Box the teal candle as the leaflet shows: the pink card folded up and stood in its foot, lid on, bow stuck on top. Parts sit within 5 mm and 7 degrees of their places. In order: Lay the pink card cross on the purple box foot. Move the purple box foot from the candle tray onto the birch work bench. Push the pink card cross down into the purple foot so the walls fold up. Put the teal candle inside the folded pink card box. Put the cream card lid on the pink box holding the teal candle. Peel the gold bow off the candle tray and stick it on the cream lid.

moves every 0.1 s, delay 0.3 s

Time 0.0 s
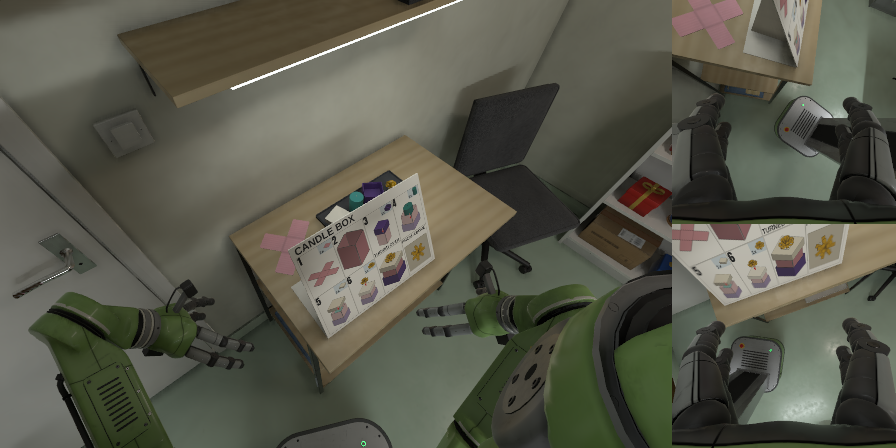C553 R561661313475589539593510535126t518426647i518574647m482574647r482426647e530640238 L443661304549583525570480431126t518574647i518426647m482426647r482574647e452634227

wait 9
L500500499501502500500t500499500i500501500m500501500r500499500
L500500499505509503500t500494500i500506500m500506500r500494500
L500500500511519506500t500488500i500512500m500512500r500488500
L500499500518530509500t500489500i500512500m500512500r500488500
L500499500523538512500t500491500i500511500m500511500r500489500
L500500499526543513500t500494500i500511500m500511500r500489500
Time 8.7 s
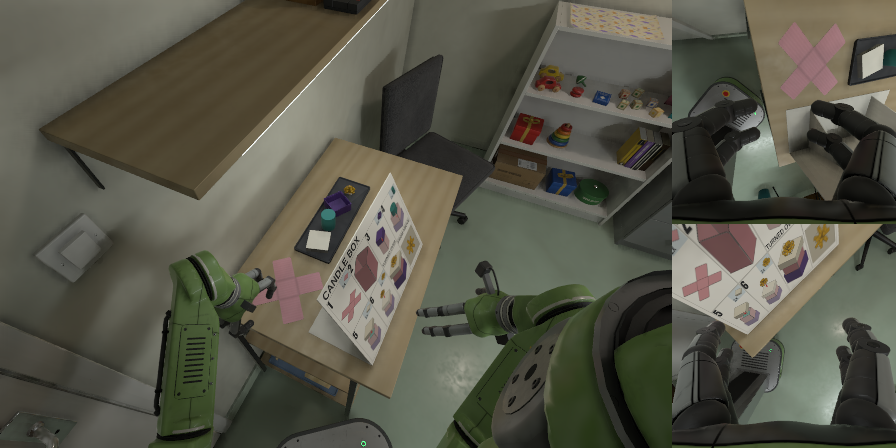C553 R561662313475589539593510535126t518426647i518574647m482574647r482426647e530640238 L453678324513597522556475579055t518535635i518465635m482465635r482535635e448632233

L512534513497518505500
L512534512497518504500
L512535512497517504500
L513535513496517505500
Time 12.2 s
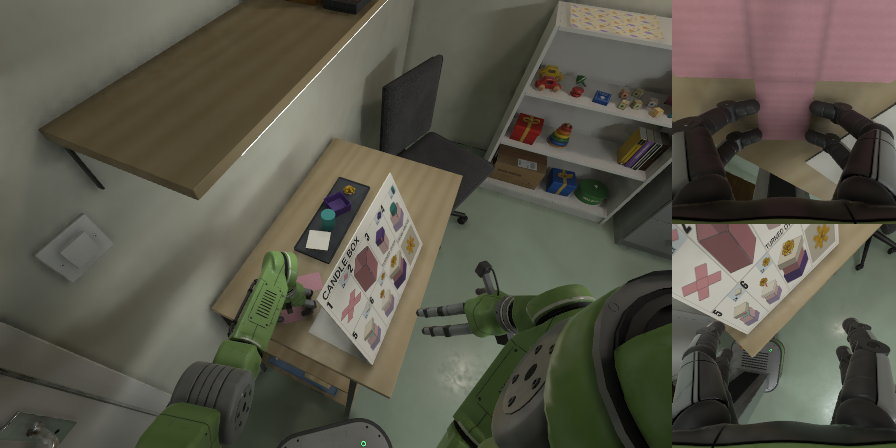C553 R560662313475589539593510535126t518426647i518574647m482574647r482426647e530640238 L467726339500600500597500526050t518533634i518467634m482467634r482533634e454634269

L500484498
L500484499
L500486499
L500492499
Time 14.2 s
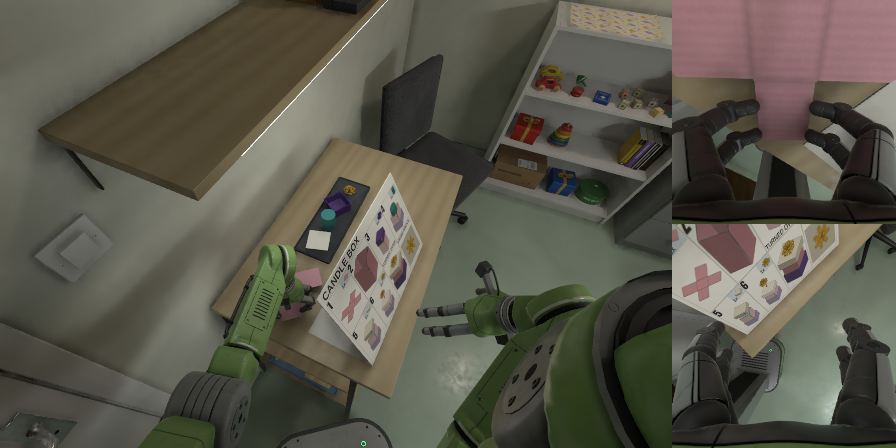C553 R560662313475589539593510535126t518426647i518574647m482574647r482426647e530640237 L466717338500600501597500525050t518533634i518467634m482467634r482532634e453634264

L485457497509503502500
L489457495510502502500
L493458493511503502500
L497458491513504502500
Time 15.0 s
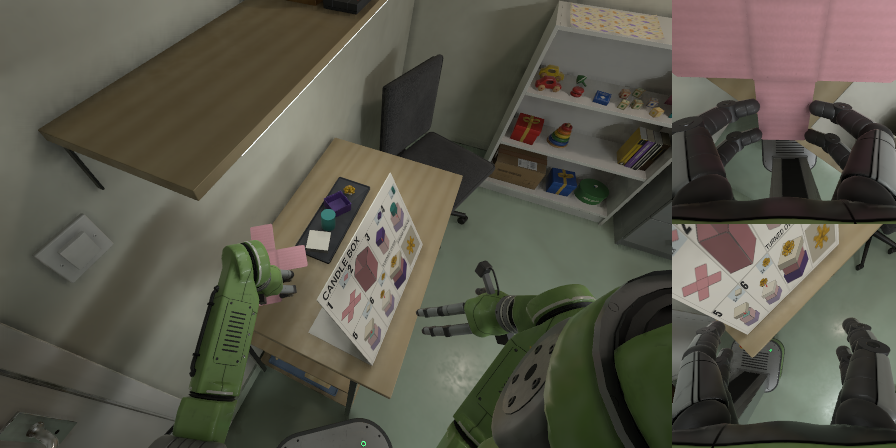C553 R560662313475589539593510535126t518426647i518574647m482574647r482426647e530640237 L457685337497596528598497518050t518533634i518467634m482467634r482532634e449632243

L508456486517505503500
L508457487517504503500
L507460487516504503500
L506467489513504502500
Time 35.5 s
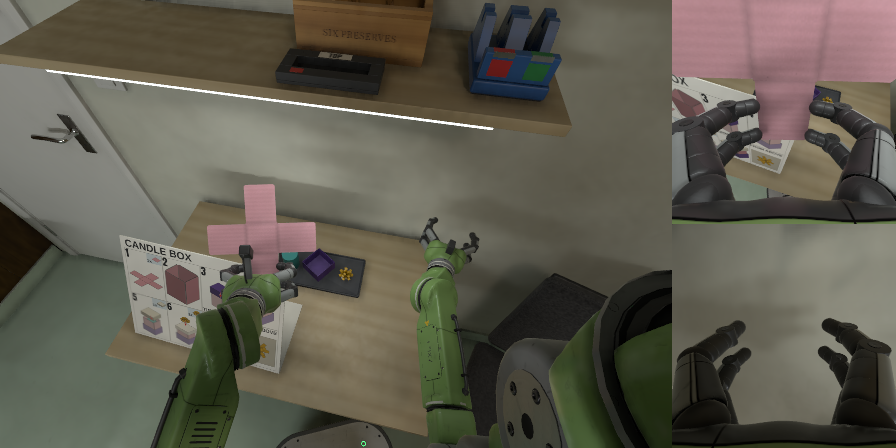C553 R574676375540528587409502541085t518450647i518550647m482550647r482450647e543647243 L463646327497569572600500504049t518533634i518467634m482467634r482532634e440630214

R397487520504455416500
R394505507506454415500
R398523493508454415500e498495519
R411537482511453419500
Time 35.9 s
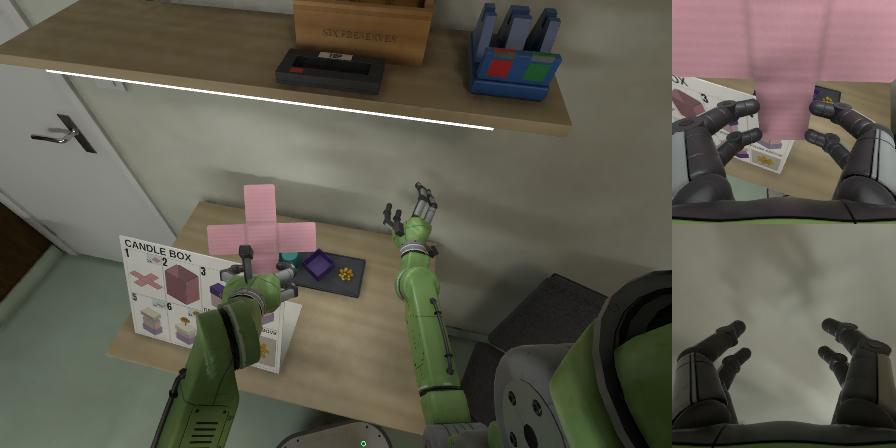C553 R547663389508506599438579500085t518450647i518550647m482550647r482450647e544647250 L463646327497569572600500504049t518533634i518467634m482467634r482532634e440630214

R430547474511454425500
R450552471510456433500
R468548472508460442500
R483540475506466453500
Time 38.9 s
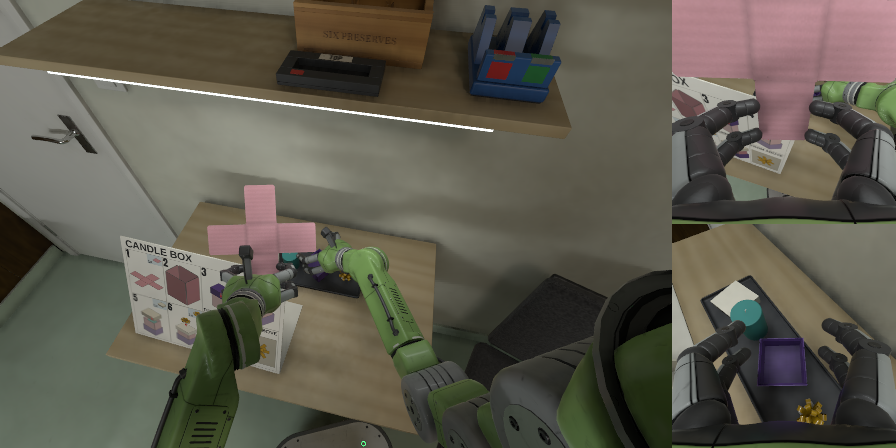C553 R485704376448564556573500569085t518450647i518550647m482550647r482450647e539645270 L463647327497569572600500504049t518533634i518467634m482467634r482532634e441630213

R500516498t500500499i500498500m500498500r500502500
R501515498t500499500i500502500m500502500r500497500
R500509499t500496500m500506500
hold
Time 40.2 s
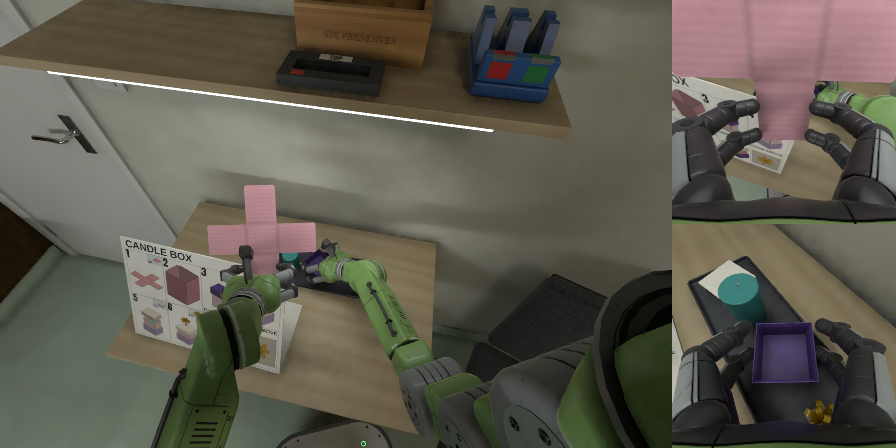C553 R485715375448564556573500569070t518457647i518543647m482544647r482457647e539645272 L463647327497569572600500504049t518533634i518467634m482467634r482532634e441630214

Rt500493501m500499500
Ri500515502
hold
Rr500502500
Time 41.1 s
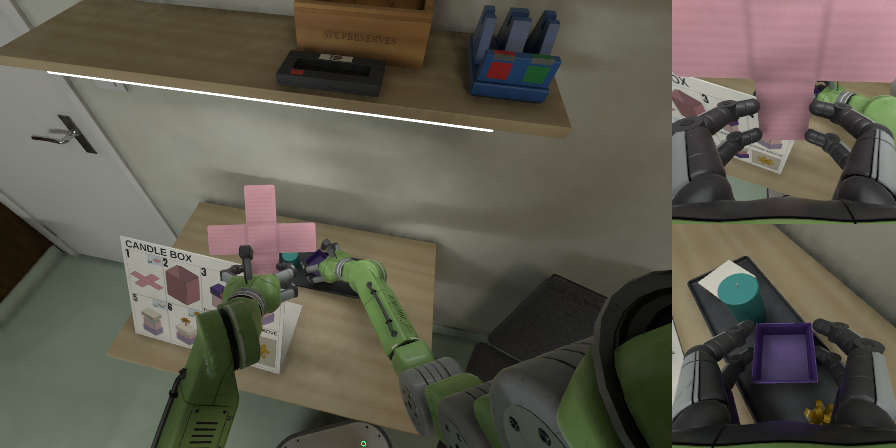C553 R485715375448564556573500569064t518460647i518540646m482542647r482458647e539645271 L463647327497569572600500504049t518533634i518467634m482467634r482532634e441630213

R507476499
R516474499500499501500m500496500
R532482499500497501500m500495500r500505499
R545494498500495500500
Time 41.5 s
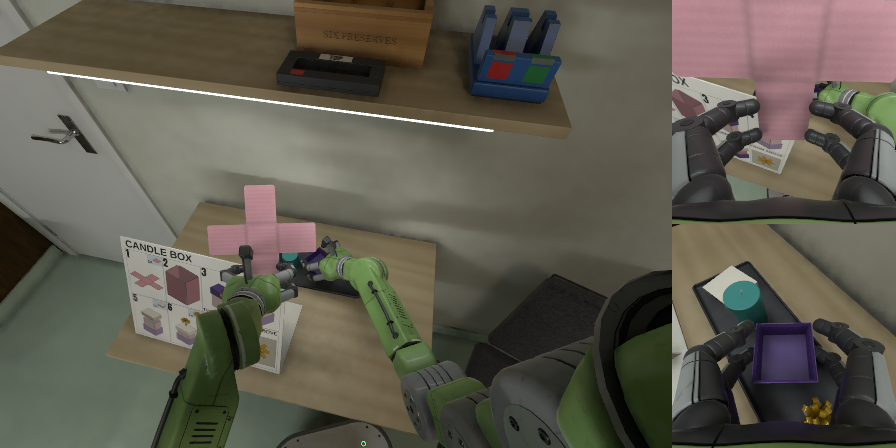C553 R485711374448565556573500569064t518460647i518540646m482542647r482458647e539645270 L463647327497569572600500504049t518533634i518467634m482467634r482532634e441630213

R552502498500494500500
R554503499500495500500
R554503499500495500500m500494500r500505500
R553503498500495500500
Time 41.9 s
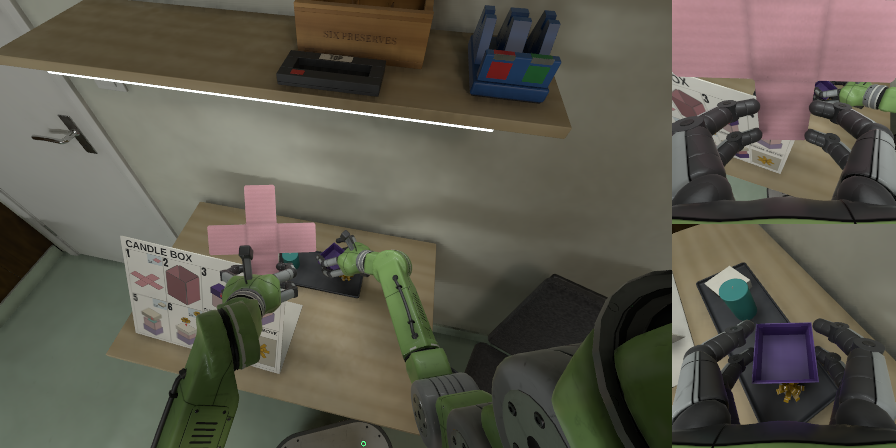C553 R497705374445564554570500571064t518460647i518540646m482542647r482459646e542645267 L463647327497569572600500504049t518533634i518467634m482467634r482532634e441630214

R550502498500495500500m500494499
R546503498500496500500m500494499r500506500
R537504499500496500500
R528507499500497499500r500507500
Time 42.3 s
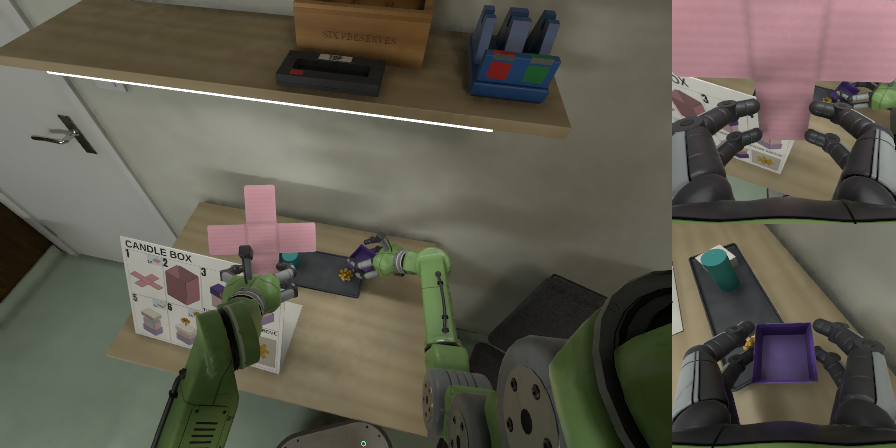C553 R521706373440564549564501577064t518460647i518540646m482541647r482458646e546645268 L463647327497569572600500504049t518533634i518467634m482467634r482532634e440630213

R517512499
R509517498m500494500
R504518499
R501516499500500500500t500497500i500503501m500496500r500504500
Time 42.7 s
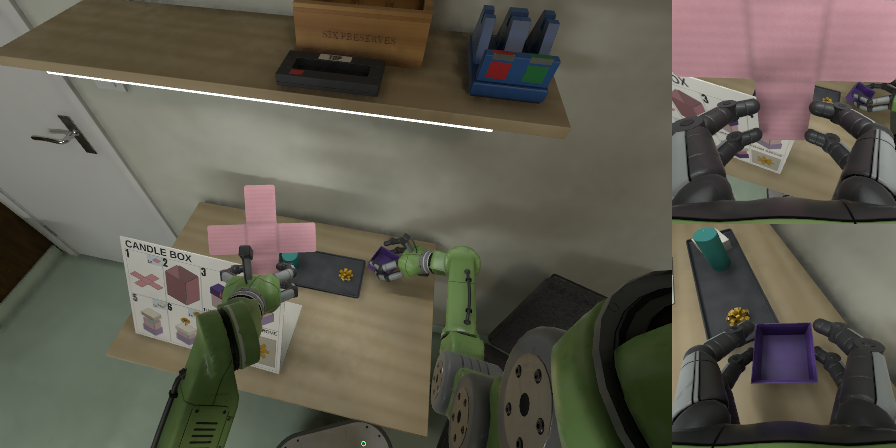C553 R535709372438564546560500580064t518460647i518540646m482541646r482458647e551644274 L463647327497569572600500504049t518533634i518467634m482467634r482532634e440630213

R500510499t500491500i500509500m500503500r500497500
Rt500490500i500510500m500506500r500494500
Rm500507500r500493500
Rm500507500r500494500
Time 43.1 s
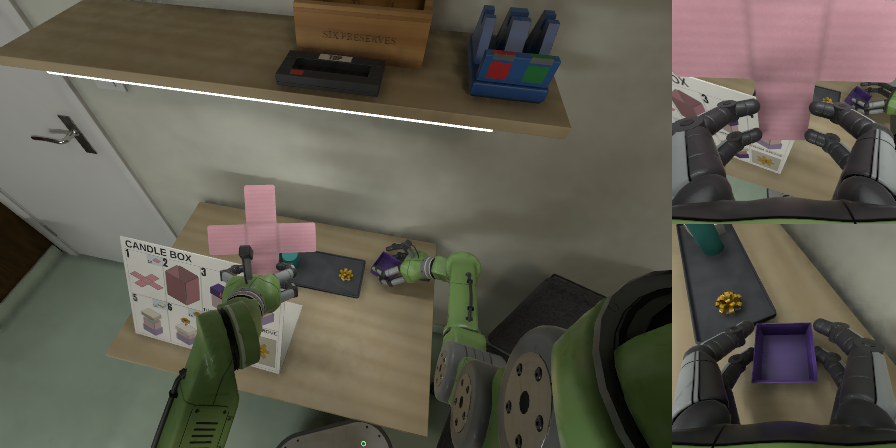C553 R537716372438564546560500580067t518458647i518542647m482541647r482459647e553643277 L463647327497569572600500504049t518533634i518467634m482467634r482532634e440630213

Rr500496500
hold
hold
Rr500499500
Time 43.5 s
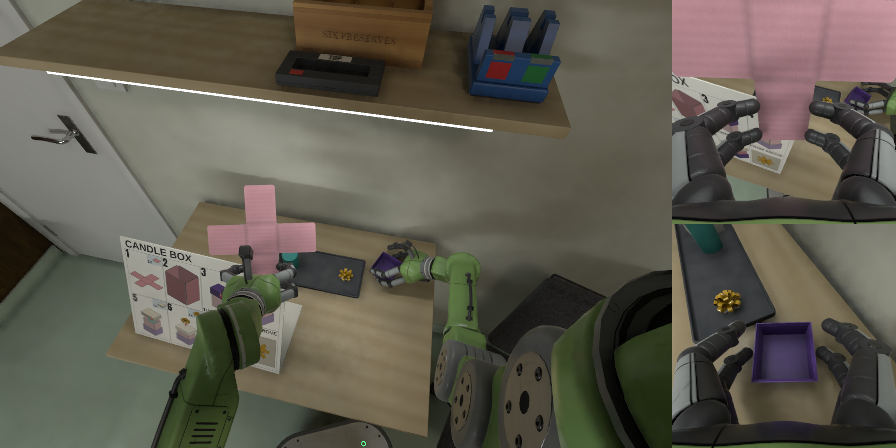C553 R537716372438564546560500580085t518450647i518550647m482549647r482452647e553643278 L463647327497569572600500504049t518533634i518467634m482467634r482532634e440630213

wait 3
R501491498t500497500i500503500m500503500r500497500 L508501502498502501500
R502483497t500492500i500508500m500509500r500491500 L516502507496503501500
R506474496t500487500i500513500m500514500r500486500 L525502512494505501500
R510469496500500499500t500486500i500517500m500517500r500483500 L529503514493506502500
R515470497499501494500t500486501i500517500m500516500r500484500 L533503515492507502500
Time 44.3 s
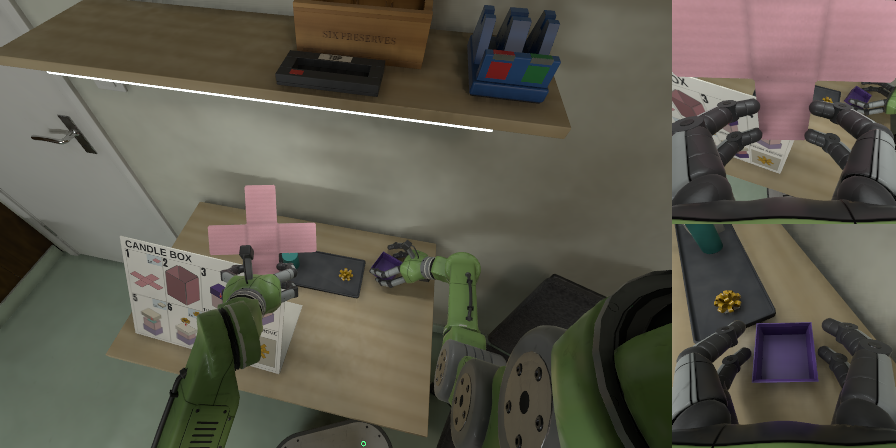C553 R537715372438564546560500580086t518449647i518551647m482551647r482450647e553643277 L464647327497570571600501503049t518533634i518467635m482467634r482532634e440630215

R519474498497502489500t500492500r500490499 L533504515492507502500
R525473497496502486500t500494500 L533503515492507502500
R530470497496502484500t500496499 L533504515492507502500
R533469497495503482500t500498499r500499500 L533504515492507502500
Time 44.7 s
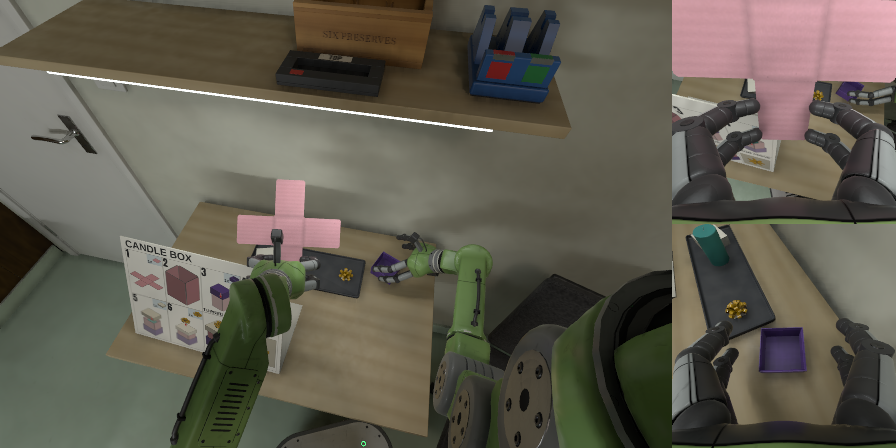C553 R541704371441566546560499580121t518432647i518570647m482570647r482430647e551644272 L476649333500577564600504495049t518533634i518468635m482467634r482532634e445630228

R533469497495503482500 L532505516491507502500
R533468498495503482500 L532506516491508502500
R533469498495503482500 L531508515491508502500
R533469498495503482500 L531510515489509503500
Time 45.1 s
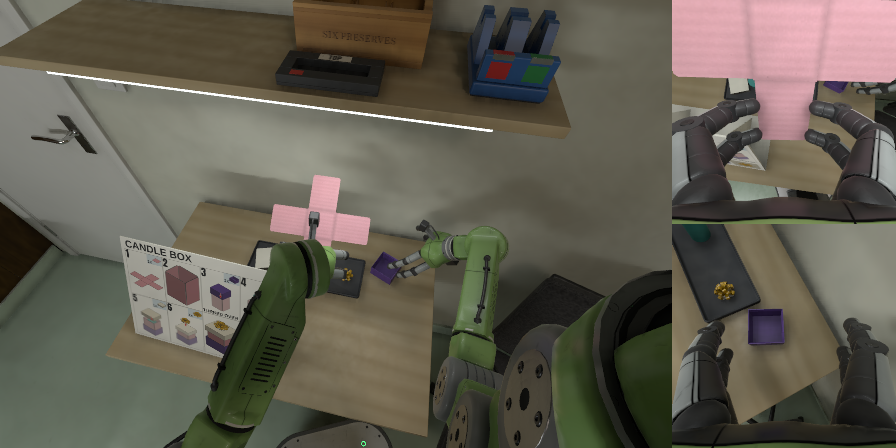C553 R553693370459580543562490578126t518426647i518575647m482574647r482426646e551642271 L489651339503584555599506485049t518533634i518468635m482467634r482532634e453628242

R532469497495503482500e504495512 L530511515488510503500
R532469497495503482500e504495513 L528511514487511503500
R532468497495503482500e504493514 L527513514487511503500
R532469497495503483500e504491515 L527513514487511503500
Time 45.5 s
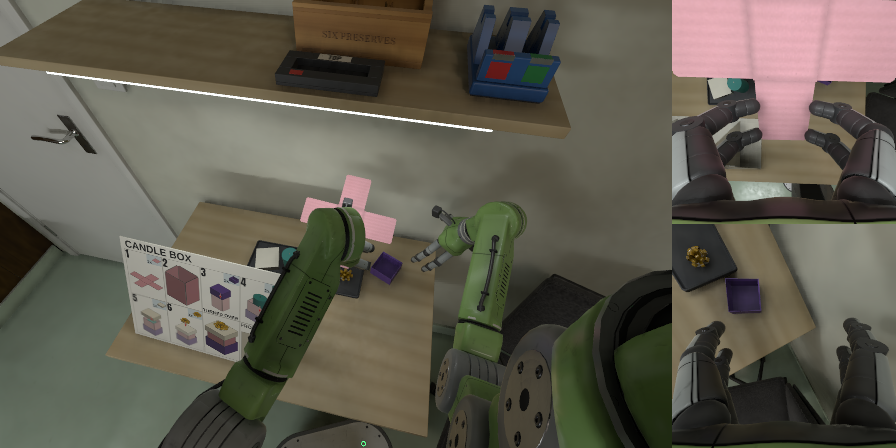C553 R567681369482590539562479576126t518426646i518575647m482574647r482426647e552640273 L503655346504591542596508473049t518533634i518468635m482467634r482532634e462623257

R530472497496503483500e504492514 L527515513487511503500
R525477498496502486500e503494512 L527516513487512503500
R518482498497501489500e502495510 L525516513487511503500
R509489499498501494500 L521513511489509503500
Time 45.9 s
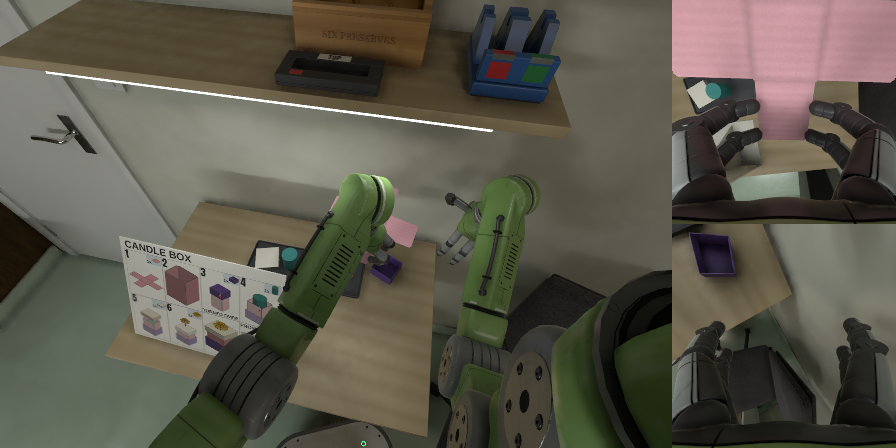C553 R581669367506594533559470575126t518426646i518575647m482574647r482426647e553637278 L515661351504597523590506457049t518533634i518468635m482467634r482532634e472614272

R502495499 L517509508492507502500
L509504503496505500500
L502501500
hold
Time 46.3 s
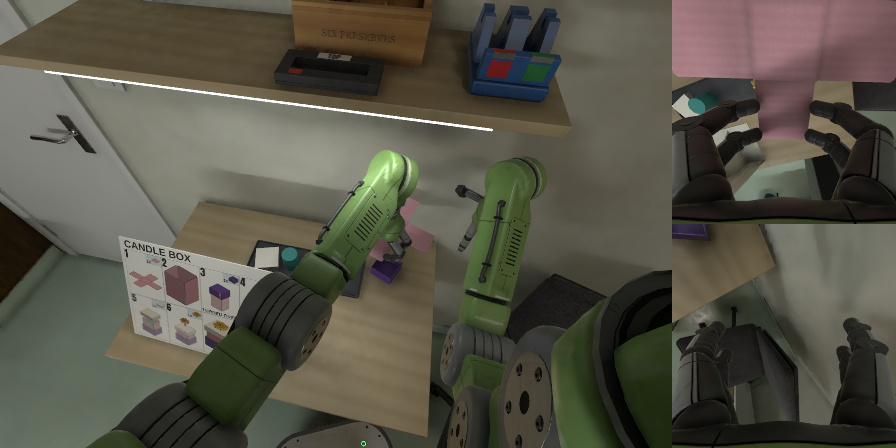C553 R590661367521593529555464575126t518426646i518575647m482574647r482426647e553635282 L525667356500600503583502444049t518533634i518468635m482467634r482532634e483601288

hold
hold
R500500499
hold
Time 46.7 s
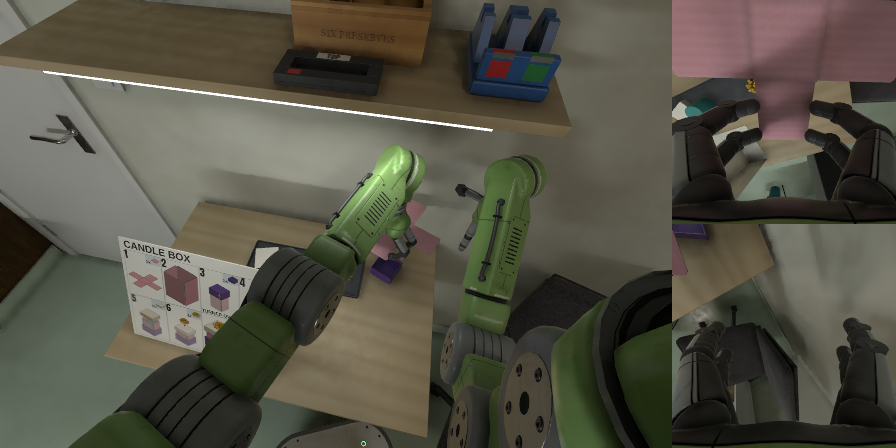C553 R590661367521593529556464575126t518426646i518575647m482574647r482426647e553635282 L528668357500600500580500440049t518533634i518468635m482467634r482532634e486597292

R500500499
hold
hold
Li500509497m500509498
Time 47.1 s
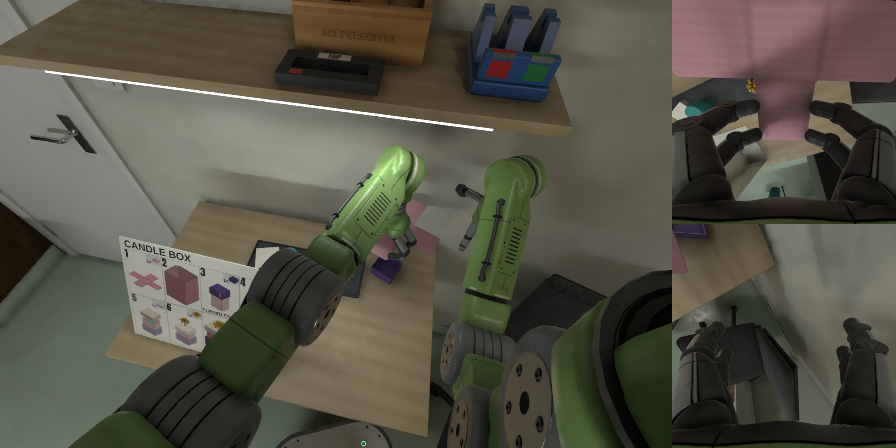C553 R590661367521593529556464575126t518426646i518575647m482574647r482426647e554635282 L528668357500600500580500440049t518533634i518468635m482467634r482532634e486597292

hold
R499501499 L499500498
R499505499e500507502 L499504498
R499510499e501512501 L499511498
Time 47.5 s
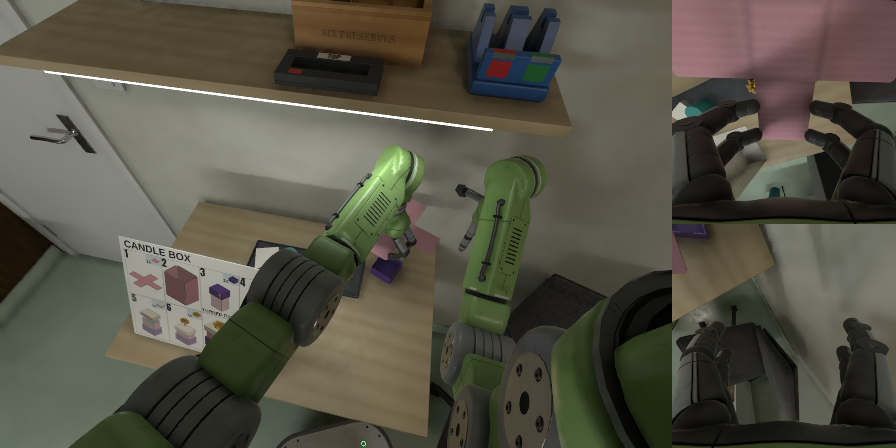C553 R590661367521593529556464575126t518426646i518575647m482574647r482426647e554635282 L528668357500600500580500440049t518533634i518468635m482467634r482532634e486598292

R499516499e501519502 L499517499e501515501
R499521499e500523502 L499521499e501519502
R499527498e500527501 L499527498e501525501
R499530498e500528499 L499531498e501527501
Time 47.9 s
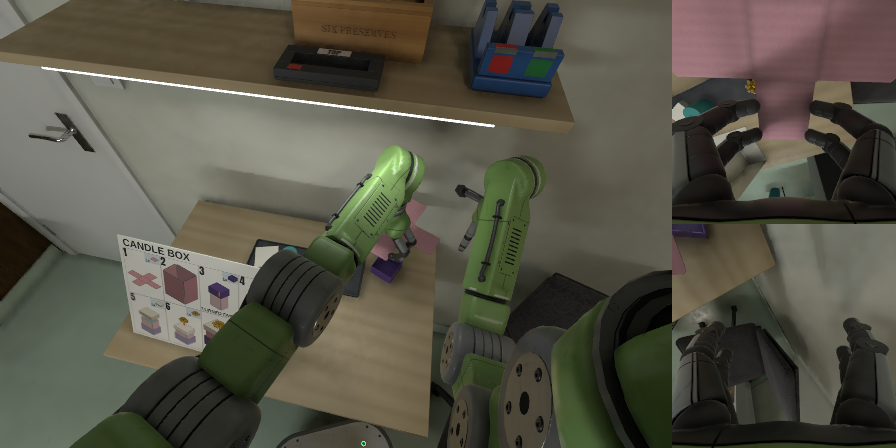C553 R590661367521593529556464575126t518426646i518575647m482574647r482426647e554635282 L528668357500600500580500440049t518533634i518468634m482468634r482532634e486598292

R500529498e500526499 L499529499e501525502
R500524499e500524501 L499524499e501523501
R499523499e500523501 L499523498e500523501
R499521499e500523501 L499521498e500522501
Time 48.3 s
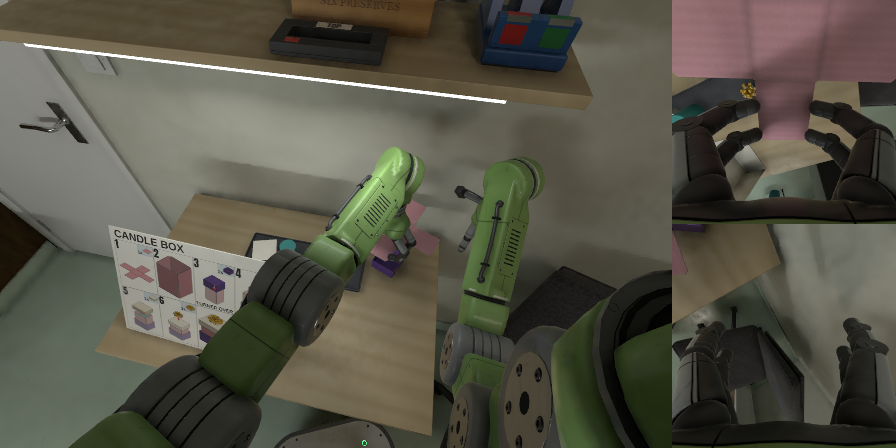C553 R590663367521593529556464575126t518426646i518575647m482574647r482426647e553636282 L528670357500600500580500440049t518533634i518468635m482468634r482532634e486598293

R499522499e500523501 L499522498e501522501
R499521499e500523501 L499521499e501522501
R499521499e500523501 L499522498e501522501
R499521499e500523501 L499521499e500522501
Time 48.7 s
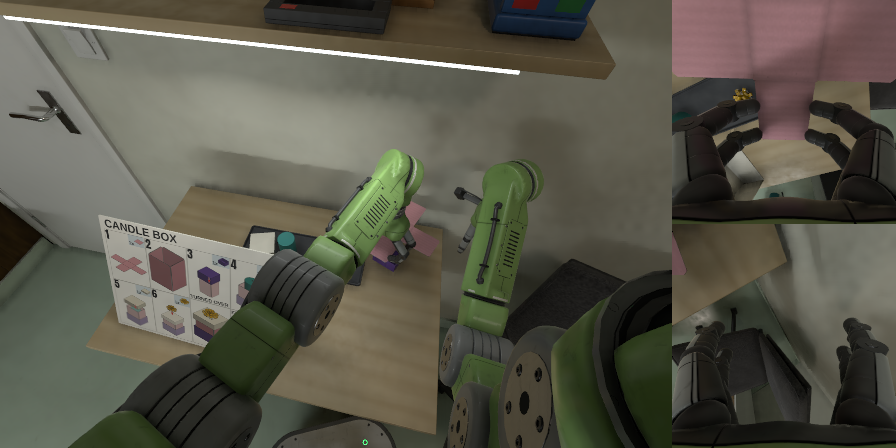C553 R590664367521593529556464575126t518426646i518575647m482574647r482426647e553636281 L528670357500600500580500440049t518533634i518468635m482468634r482532634e486598293

R499523499e500523501 L499523498e500523501
R499523498e500523501 L499522498e501523501
R500521498e500523501 L499521499e501521501
R500518499e501522502 L499519499e500521501
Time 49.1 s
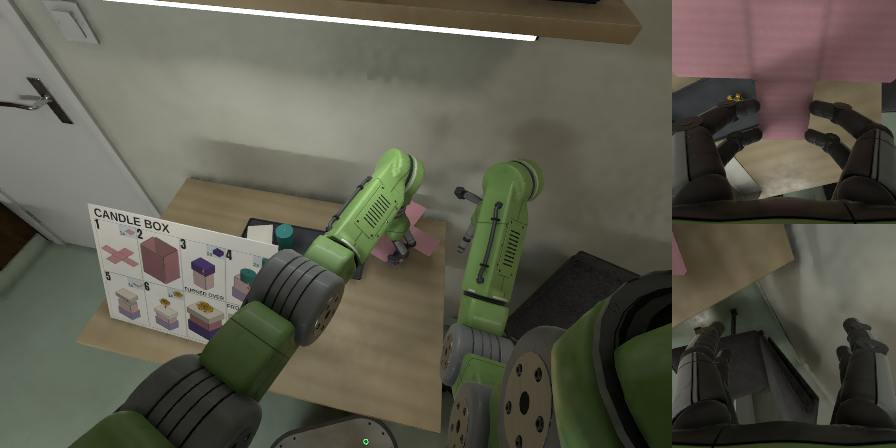C553 R590663367521593529556464575126t518426646i518575647m482574647r482426647e553637282 L528670357500600500580500440049t518533634i518468635m482468634r482532634e486599293

R499515499e501520503 L499515499e500520501
R499509499e501514503 L499509498e500513501
hold
L499500498
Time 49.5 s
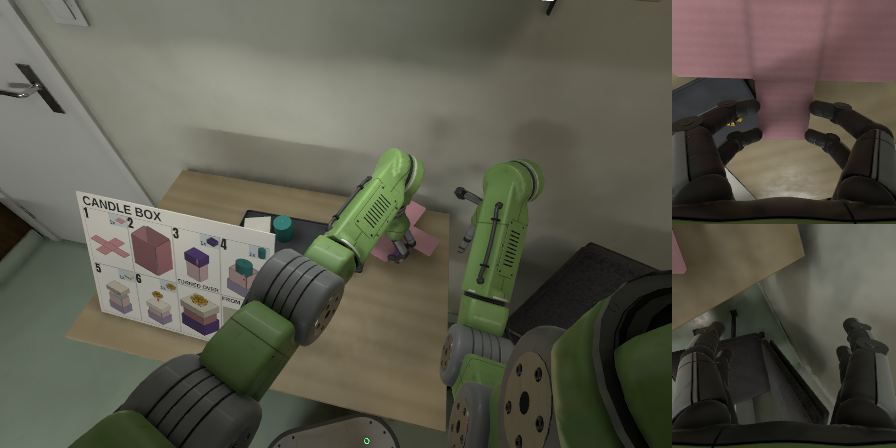C553 R590663367521593529556464575126t518426646i518575647m482574647r482426647e554637282 L528670357500600500580500440049t518533634i518468634m482468634r482532634e486599293

hold
hold
hold
L498502498
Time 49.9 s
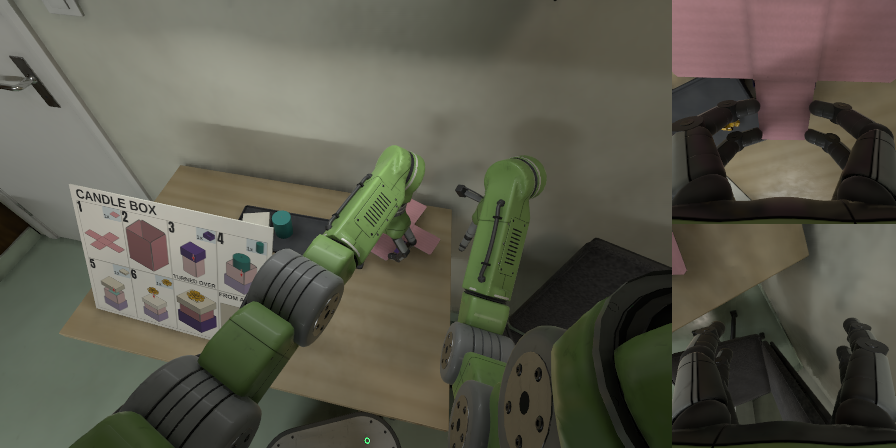C553 R590662367521593529556464575126t518426646i518575647m482574647r482426647e554636282 L528668357500600500580500440049t518533634i518468635m482468634r482532634e486598292

L497503496
L496504495
L497504496
L497505496
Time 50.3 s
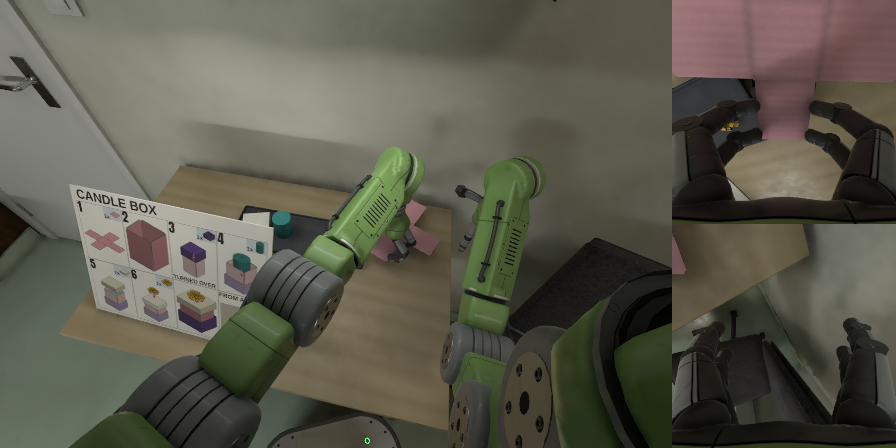C553 R590662367521593529556464575126t518426646i518575647m482574647r482426647e554636282 L528669357500600500580500440049t518533634i518468634m482468634r482532634e486598292

L499504498t500496498i500507498m500506498r500494499
Lt500499500i500502500m500502500r500498500
Lt500501501i500500501m500499501r500500501
Lt500502502i500498502m500498502r500501502
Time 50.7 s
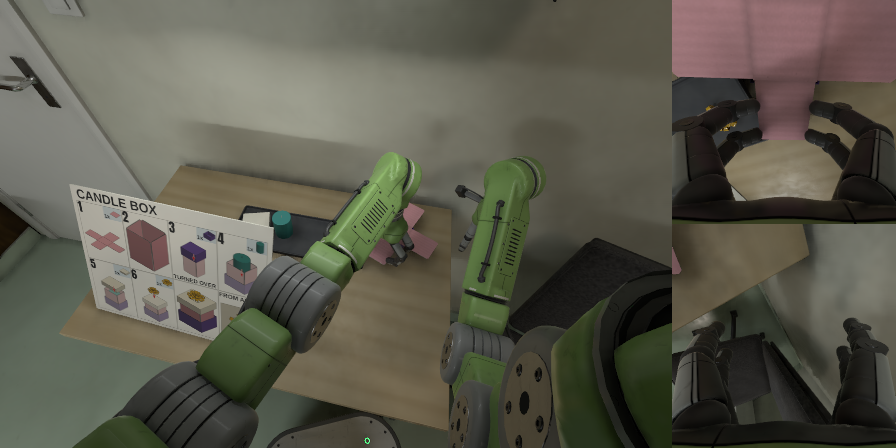C553 R590662367521593529556464575126t518426646i518575647m482574647r482426647e554636282 L527671356500600500580500440049t518533634i518468634m482468634r482532634e485600291

L499498498t500502502i500498503m500498503r500502503
Lt500501502i500498503
L499496499m500500501r500501501
L499491499
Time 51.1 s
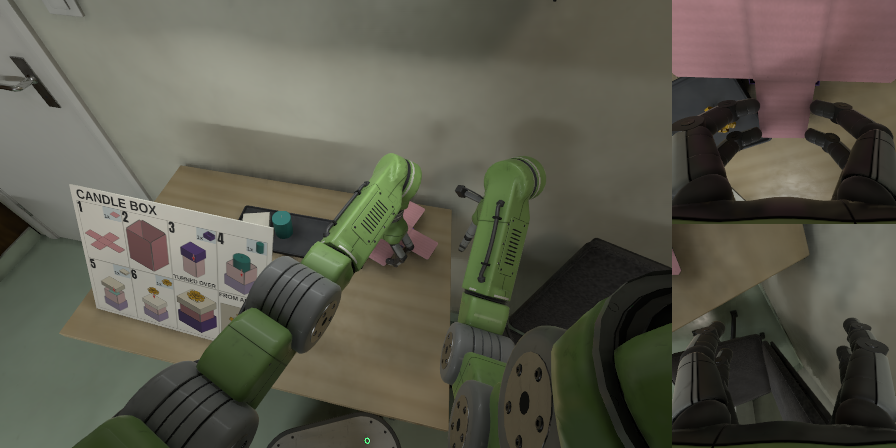C553 R590662367521593529556464575126t518426646i518575647m482574647r482426647e554636282 L527672356500600500580500440052t518534636i518467636m482466636r482533636e485600291

R499499499 L498484498500499500500t500501501
R495495500 L496483493500498500500i500499499m500499500r500501500
R491491501 L493486487500495500500t500502500m500498500r500502500
R488489501 L489491476500490500500i500498499
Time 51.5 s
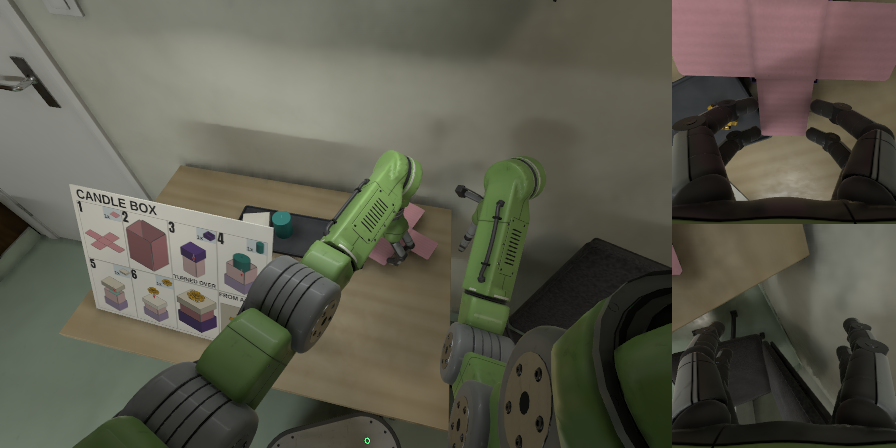C553 R590662367521593529556464575126t518426646i518575647m482574647r482426647e554636282 L527670356500600500580500440054t518535637i518465638m482465637r482535637e485600291

R487490502 L484495466500485500500
R486491503 L480499457500482501500m500499500
R485492503 L478500455499481501500
R481495506 L478500454499480501500
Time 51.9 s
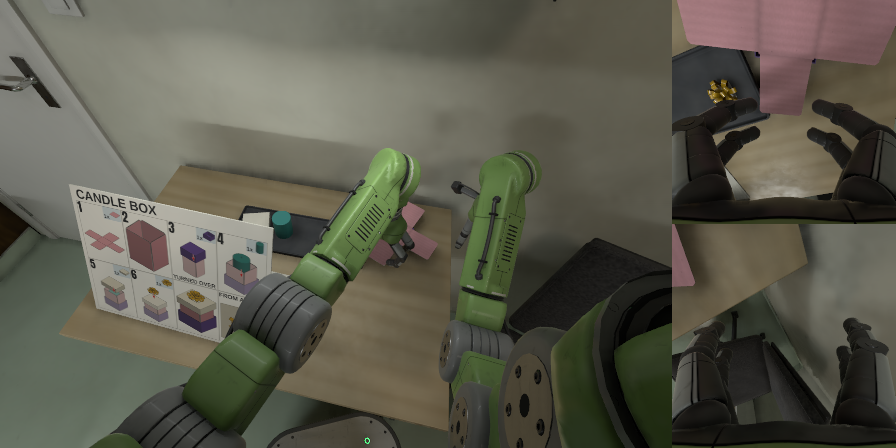C553 R587660367521593529556464575126t518426646i518575647m482574647r482426647e553635283 L524664351501600500584500446056t518537638i518464637m482464637r482536637e482602286

R477498509 L478500454499480501500
R473500511 L478500454499480501500
R470500512 L478500455499480500500
R468500512 L479500456499480500500
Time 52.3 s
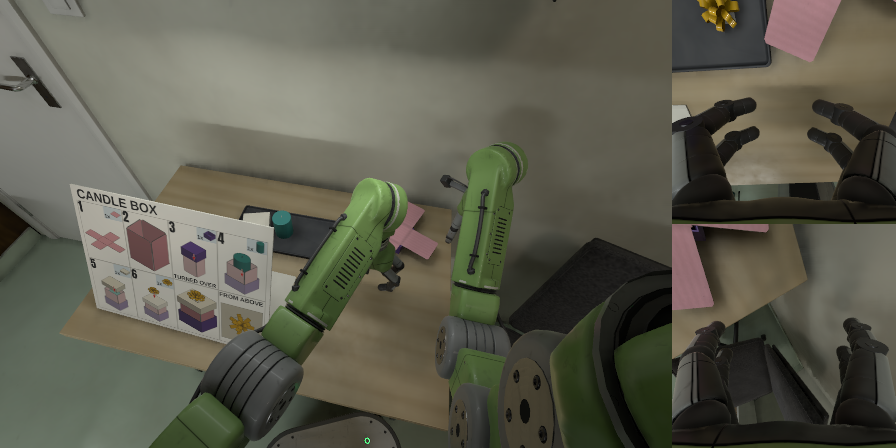C553 R581657370521593529556464575126t518426646i518575647m482574647r482426647e551634285 L516664334501600501595500470058t518537637i518463637m482464637r482536637e473612270

R468500512 L479501459498480501500
R469500513 L480501462498480501500
R469501513 L480502464499480501500
R469501513 L479503466499480501500
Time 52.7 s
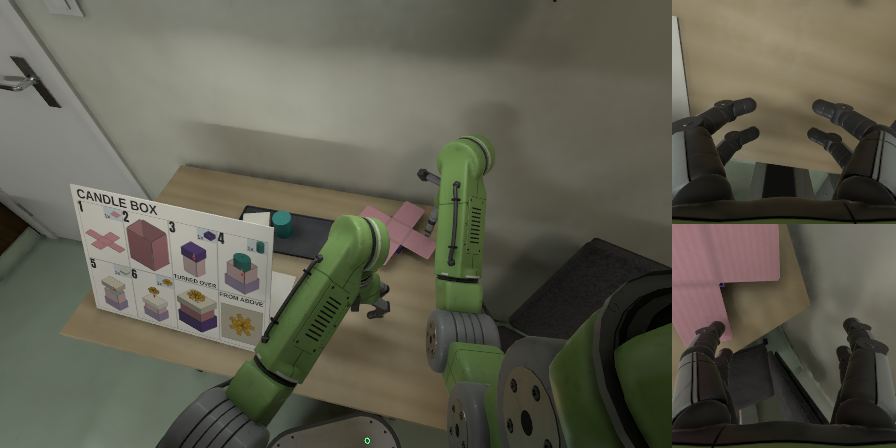C553 R568657376521593529556464575126t518426646i518575647m482574647r482426647e548632288 L507664314501600502600499501058t518537637i518463637m482464637r482536637e463617254

R470500512 L478505467499481501500
R473500511 L476505468499481501500
R478500508 L475507470499480501500
R487499504 L475508473499480500500
